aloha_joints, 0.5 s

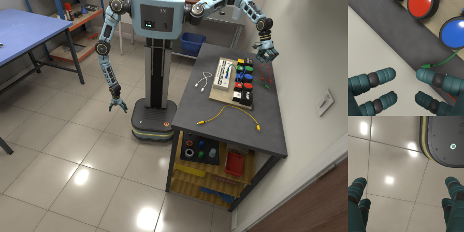R joints 19 30 -102 47 -137 19 149, 203 -291 449, 0 0 -100, 0 100 0, 112, tips 19 -66 131, 19 66 131, -19 66 131, -19 -66 131. L joints 57 134 -78 103 108 -40 -9, 265 697 1038, 45 30 -84, -80 -28 -53, 23, tips 19 19 109, 19 -20 109, -19 -19 109, -19 20 109. Torso joints 714. Base. Camera 1347 114 1612, -70 4 -72, -4 99 9
[0.993, 2.347, -1.361, 1.797, 1.890, -0.702, -0.160, 0.21, 0.019, 0.019, 0.109, 0.019, -0.020, 0.109, -0.019, -0.019, 0.109, -0.019, 0.020, 0.109, 0.334, 0.523, -1.786, 0.819, -2.387, 0.327, 2.605, 1.00, 0.019, -0.066, 0.131, 0.019, 0.066, 0.131, -0.019, 0.066, 0.131, -0.019, -0.066, 0.131, 0.714, 0.000, 0.000, 0.000]

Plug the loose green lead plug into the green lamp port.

[0.943, 2.064, -1.345, 1.414, 1.865, -1.014, -0.873, 0.21, 0.019, 0.019, 0.109, 0.019, -0.020, 0.109, -0.019, -0.019, 0.109, -0.019, 0.020, 0.109, 0.334, 0.523, -1.786, 0.819, -2.387, 0.327, 2.605, 1.00, 0.019, -0.066, 0.131, 0.019, 0.066, 0.131, -0.019, 0.066, 0.131, -0.019, -0.066, 0.131, 0.714, 0.000, 0.000, 0.000]
